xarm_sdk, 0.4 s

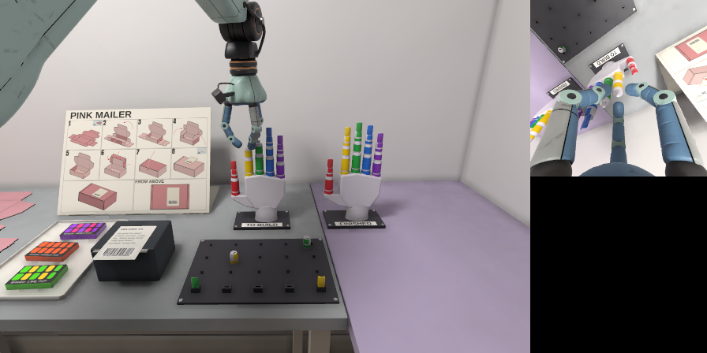R 578 129 212, 1 0 -100, 52 85 1, 25, tips 0 -20 146, 18 10 147, -18 10 147. Base. Camera -16 -276 400, 80 48 -36, 51 -86 -3
arm.set_servo_cartesian([577.7, 129.3, 212.5, 179.7, 0.4, 148.7])
arm.set_gripper_position(148)
arm.move_thumb(0.0, -20.3, 146.5)
arm.move_index(17.8, 9.7, 146.5)
arm.move_middle(-18.0, 10.1, 146.7)
base.move(0.0, 0.0, 0.0)

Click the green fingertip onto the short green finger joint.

arm.set_servo_cartesian([556.2, 115.0, 241.0, 179.6, 0.5, 147.2])
arm.set_gripper_position(153)
arm.move_thumb(0.0, -20.6, 146.5)
arm.move_index(18.0, 10.0, 146.7)
arm.move_middle(-18.2, 9.9, 146.8)
base.move(-0.2, 0.0, 0.0)
